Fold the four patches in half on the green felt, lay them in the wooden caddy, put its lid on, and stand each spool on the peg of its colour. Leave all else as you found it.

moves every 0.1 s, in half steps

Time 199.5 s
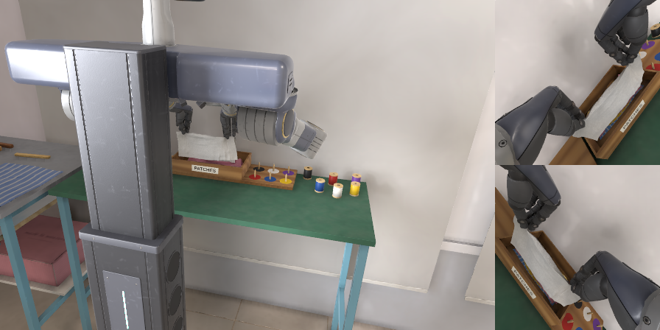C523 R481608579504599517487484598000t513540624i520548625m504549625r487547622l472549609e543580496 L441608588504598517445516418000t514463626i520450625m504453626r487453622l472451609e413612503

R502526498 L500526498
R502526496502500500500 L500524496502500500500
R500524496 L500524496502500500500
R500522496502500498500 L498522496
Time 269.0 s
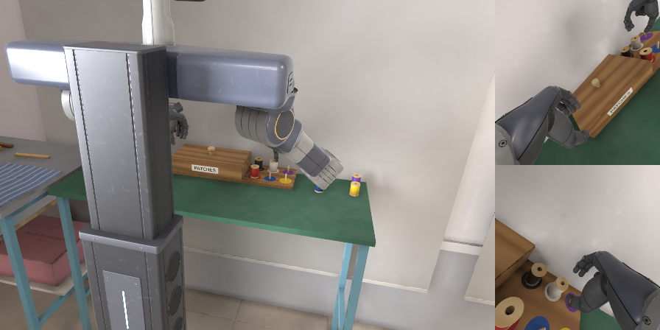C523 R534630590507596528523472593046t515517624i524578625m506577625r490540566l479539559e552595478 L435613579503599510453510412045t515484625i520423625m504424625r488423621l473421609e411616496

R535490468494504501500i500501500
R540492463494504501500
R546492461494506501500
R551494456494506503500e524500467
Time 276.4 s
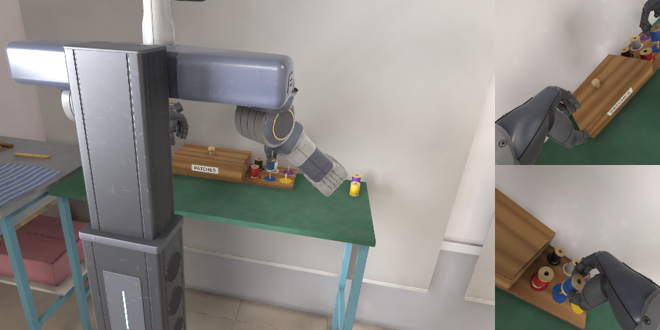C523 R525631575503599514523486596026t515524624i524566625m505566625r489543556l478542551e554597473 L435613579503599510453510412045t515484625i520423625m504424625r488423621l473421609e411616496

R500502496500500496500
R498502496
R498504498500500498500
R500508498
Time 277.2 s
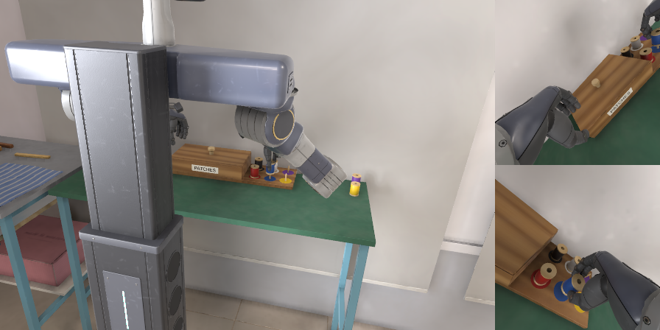C523 R525635575505599513522486596026t515524624i524566625m505566625r489543556l478542551e553598472 L435613579503599510453510412045t515484625i520423625m504424625r488423621l473421609e411616496

R500514498
R500516498
R498516498
R498516498
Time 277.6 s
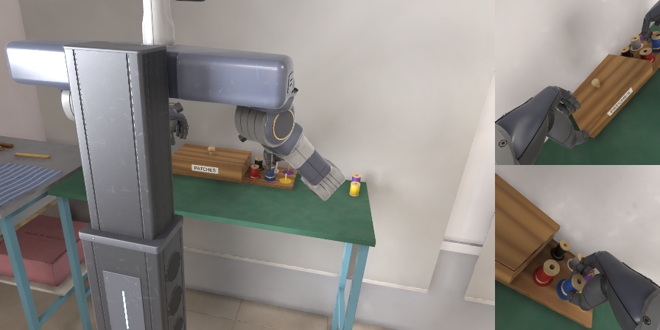C523 R525639575505599513522486596026t515525624i524566625m505566625r489543556l478542551e552600472 L435613579503599510453510412045t515484625i520423625m504424625r488423621l473421609e411616496

R500516498
R500510496
hold
hold
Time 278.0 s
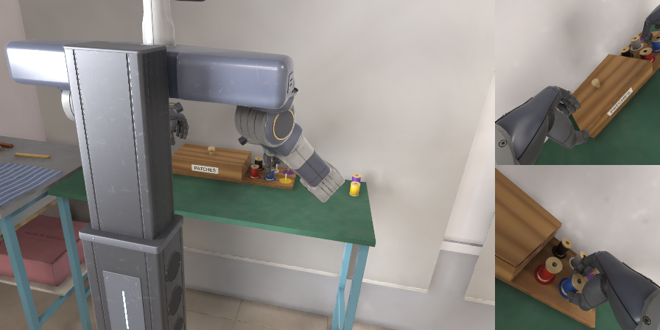C523 R525641574505599513523486596026t515525624i524566625m505566625r489543556l478542551e551600471 L435613579503599510453510412045t515484625i520423625m504424625r488423621l473421609e411616496

hold
Rt500505499i499497499m500497499
Rt500499500i500499500m500499500
Rt500498500i500501500m500501500
Rt500497500i500503500m500503500
Rt500497500i500504500m500504500
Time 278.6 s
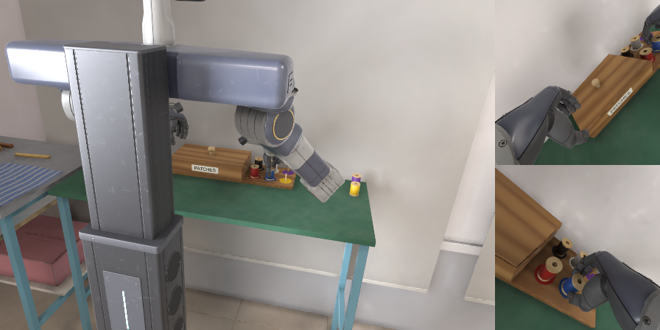C523 R525641574505599513523486596030t515523624i524568625m505568626r489543556l478542551e551601471 L435613579503599510453510412045t515484625i520423625m504424625r488423621l473421609e411616496

Rt500495500i500507500m500508500r500499502l500499501
Rt500497500r501496504l500500503
R500498500m501503499r500499505l500499504
Ri499501500r500499503l501497504
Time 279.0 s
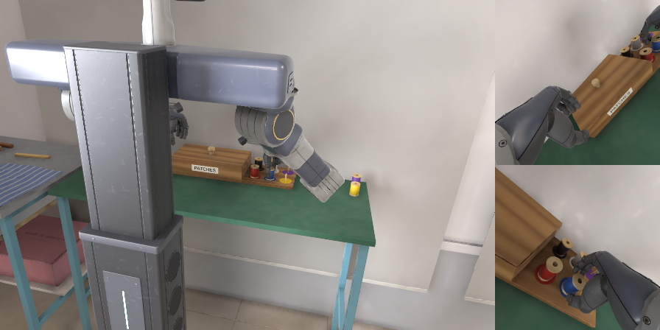C523 R525641574505599513523486596041t515519624i524575625m506576626r490540559l478541554e551601471 L435613579503599510453510412045t515484625i520423625m504424625r488423621l473421609e411616496

Rr500501505l501498505
hold
R500496498
Rr500500502l501500502
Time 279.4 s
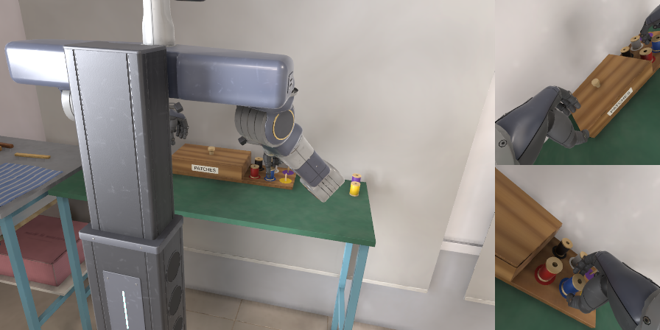C523 R525641575505599513522486596041t515519624i523575625m506575625r490541564l478539558e551600471 L435613579503599510453510412045t515484625i520423625m504424625r488423621l473421609e411616496

hold
R500494498r500499501
R500488498r500499501e507488507
R500476498e509486509
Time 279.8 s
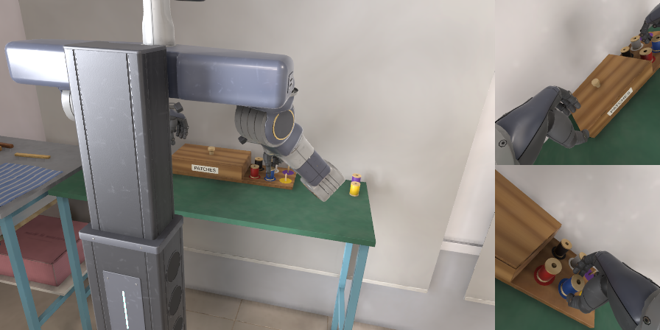C523 R525640575505599513522486596041t515519624i523575625m506575625r490540566l479539560e552599471 L435613579503599510453510412045t515484625i520423625m504424625r488423621l473421609e411616496

R498466498
R502460496
R509456495
R513464494
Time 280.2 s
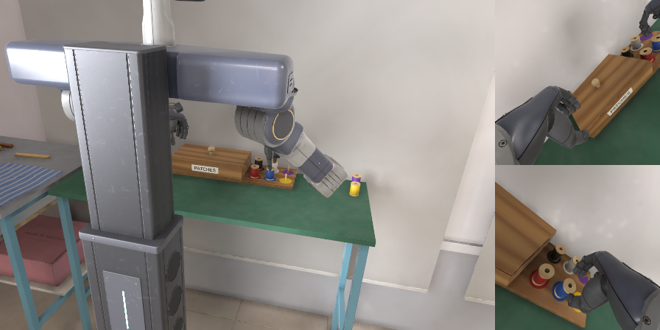C523 R525633574505599513523486596041t515519624i523575625m506575625r490540566l479539560e554597472 L435613579503599510453510412045t515484625i520423625m504424625r488423621l473421609e411616496

hold
hold
hold
R511496495t500497500i500502500m500503500
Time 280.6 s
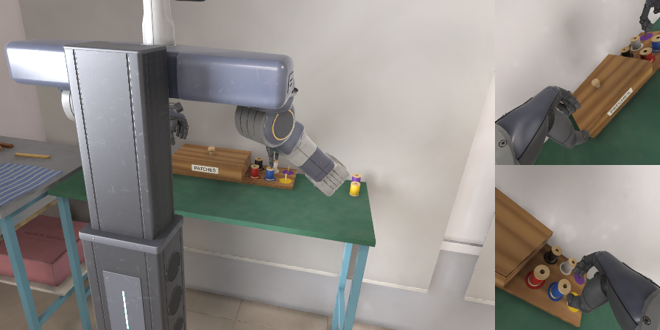C523 R527630574505599513523486596041t515519624i523575625m506575625r490540566l479539560e555596472 L435613579503599510453510412045t515484625i520423625m504424625r488423621l473421609e411616496

R525494491500502500500
R533494490500506500500i500502500
R537496488500506500500e513496487
R543496487500506500500e516496484
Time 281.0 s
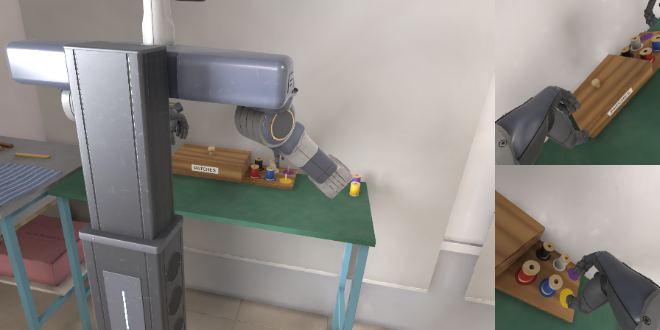C523 R533629572506599513525486596047t515516624i523577625m506578625r490540566l479539560e557596469 L435613579503599510453510412045t515484625i520423625m504424625r488423621l473421609e411616496

R547494487500506502500e514498482
R549494484500506502500e512500481
R553494484500508500500e512498479
R559496483500508500500e513498476
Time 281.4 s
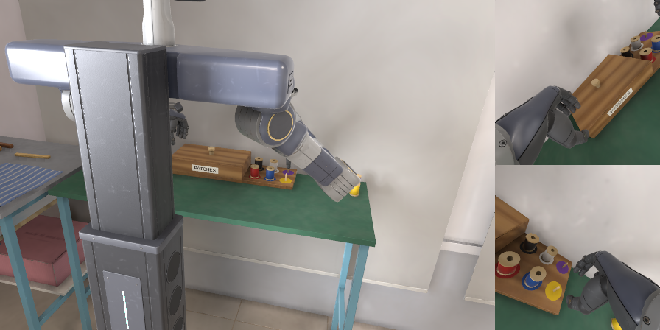C523 R545628569506599513530486594047t515516624i523577625m506578625r490540566l479539560e560596464 L435613579503599510453510412045t515484625i520423625m504424625r488423621l473421609e411616496

R562498481500508502500e513498476
R566498480500508502500e513500474
R568496480500508500500e513498476
R574498480500510500500e513496476
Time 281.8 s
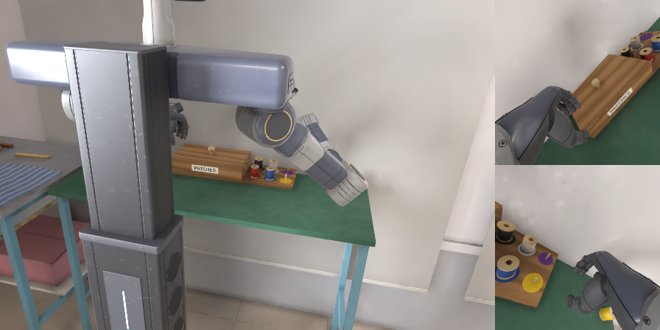C523 R559628565505599513536486592047t515516624i523577625m506578625r490540566l479539560e563596459 L435613579503599510453510412045t515484625i520423625m504424625r488423621l473421609e411616496

R582500477500512500500e513494474
R588500474500512500500e513494474
R594500473502512500500e513492476
R594504473500512500500e514490480
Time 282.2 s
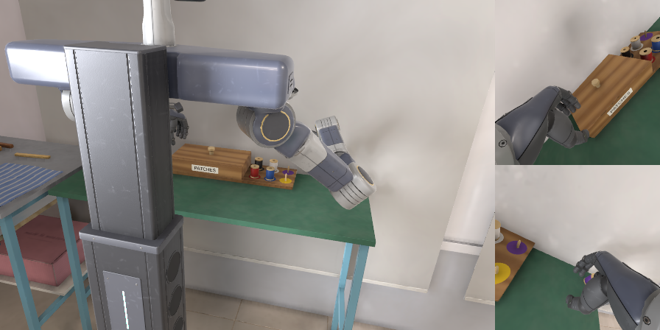C523 R579628560506599513544486589047t515516624i523577625m506578625r490540566l479539560e566595453 L435613579503599510453510412045t515484625i520423625m504424625r488423621l473421609e411616496

R590506476500510500500e511490487
R578506477500510498500e507492491
R564506481500512498500e506494495
R551514484e504498498
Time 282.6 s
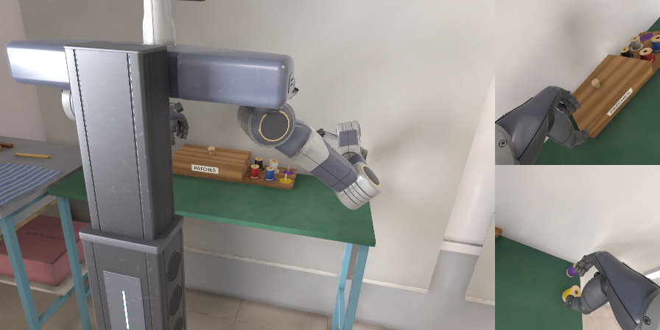C523 R597630556507599512552486585047t515516624i523577625m506578625r490540566l479539560e568593450 L435613579503599510453510412045t515484625i520423625m504424625r488423621l473421609e411616496

R537524488500506500500e500500498
R523528493
R513530494
R506526495
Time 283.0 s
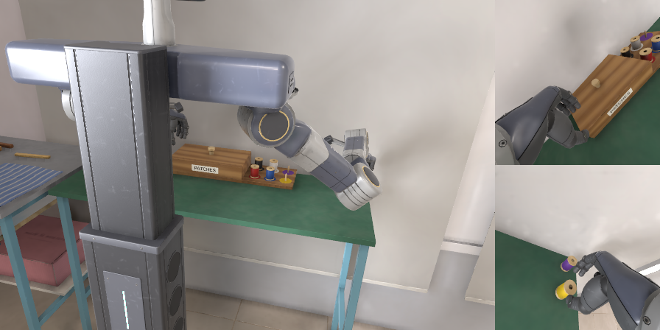C523 R603636554507599511554487583047t515516624i523577625m506578625r490540566l479539560e567594449 L435613579503599510453510412045t515484625i520423625m504424625r488423621l473421609e411616496

R500520498
R498518498
R498516498
R498514498
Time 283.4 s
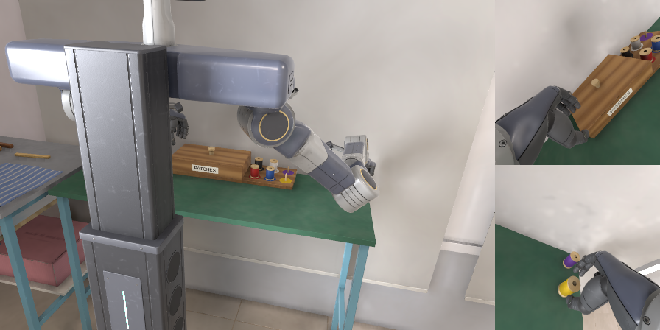C523 R603641554507599511554486583047t515516624i523577625m506578625r490540566l479539560e566595450 L435613579503599510453510412045t515484625i520423625m504424625r488423621l473421609e411616496

R498512500
R498510500
R498508498
R498506498
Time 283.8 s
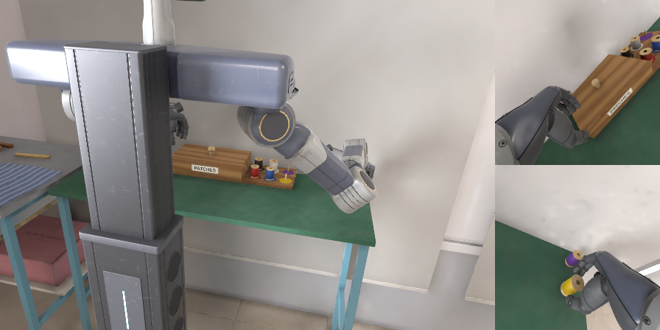C523 R603644554507599511554486583047t515516624i523577625m506578625r490540566l479539560e565596450 L435613579503599510453510412045t515484625i520423625m504424625r488423621l473421609e411616496

R498504498
hold
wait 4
R498496498
R496496498
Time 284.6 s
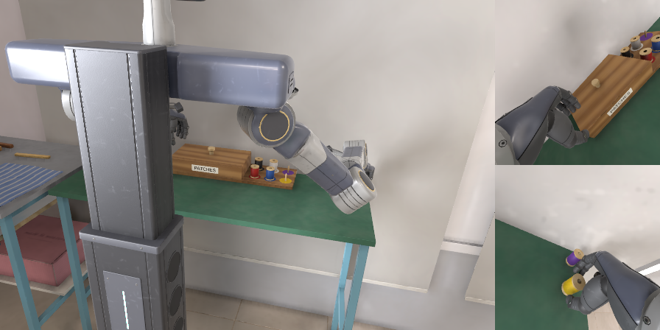C523 R603645554507599511554486583047t515516624i523577625m506578625r490540566l479539560e565597450 L435613579503599510453510412045t515484625i520423625m504424625r488423621l473421609e411616496

hold
hold
hold
Rt500505500i500495500m500495500
hold
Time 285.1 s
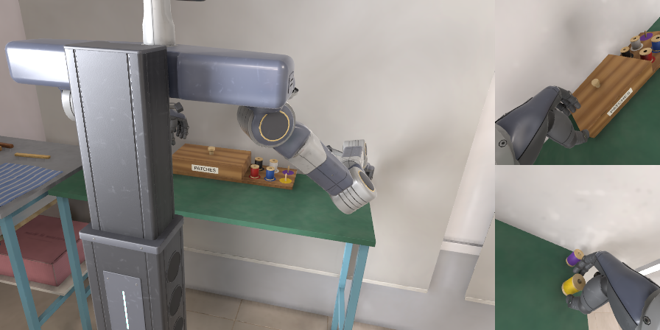C523 R603644554507599511554486583045t515517624i523576625m506577625r490540566l479539560e565597450 L435613579503599510453510412045t515484625i520423625m504424625r488423621l473421609e411616496

Rt500505500i500495500
Rt500504500i500495500m500496500
Ri500495500m500496500
Rt500503500i500495500m500496500
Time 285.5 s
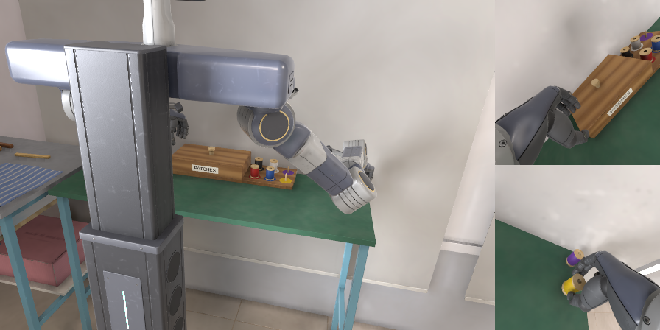C523 R603644554507599511554486583032t515523624i523568625m506570625r490540566l479539560e565597450 L435613579503599510453510412045t515484625i520423625m504424625r488423621l473421609e411616496

Rt500503500i500495500m500496500
Rt500503500i500495500m500496500
Rt500499500i500501500m500495500
Rt501504499i500499499m500499499r500500499l500500499
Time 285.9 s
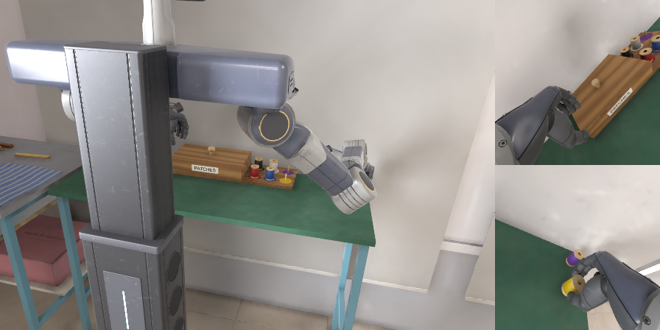C523 R603644554508599511554486583029t515522624i524566626m506567625r490540566l479539560e565597450 L435613579503599510453510412045t515484625i520423625m504424625r488423621l473421609e411616496

Rt501509498i500497499m500499499r500500497l500500498
Ri500496499l500500497
Rm500497499r500500497l501500497
Ri499495499r500500497
Rm500496499r500500497l501501497
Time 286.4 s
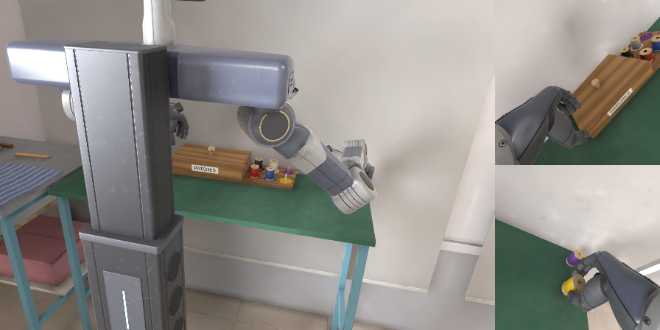C523 R603644554507599511554486583028t515524624i524566625m506568625r490540562l479539556e565597450 L435613579503599510453510412045t515484625i520423625m504424625r488423621l473421609e411616496

Rr500500497
Rt501508499r500500497l500500498
R498494498r500501497l500500498
R498488498t501509499l500500498
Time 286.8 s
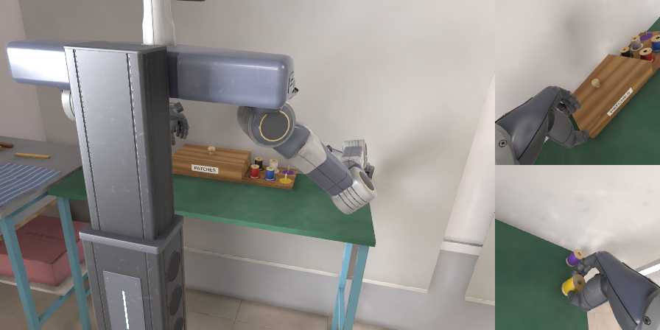C523 R603644554507599511554486583027t515524624i524566625m507567625r490540559l479540553e565597450 L435613579503599510453510412045t515484625i520423625m504424625r488423621l473421609e411616496

R498482498t501509498l500501498
R498478498r499501499
R498474498t501509498i499495499l500501499
R496472498m500496499r500501499l500501499
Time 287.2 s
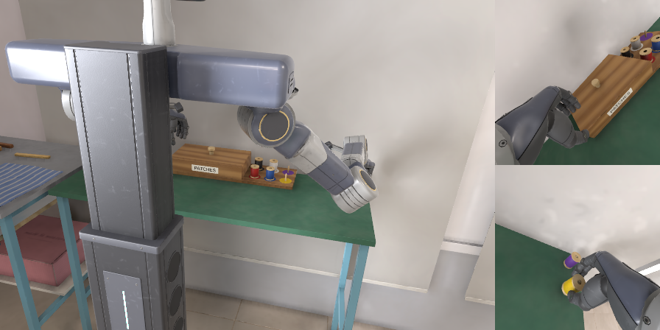C523 R603640554507599511554486583027t515525624i524566625m507568625r490541557l479541551e566596450 L435613579503599510453510412045t515484625i520423625m504424625r488423621l473421609e411616496

R494466499t501510498r500501499e510488501
R490460501500496500500r500501499e514484500
R482458504500494500500r500501499e510486501
R474462505500492500500e506488503
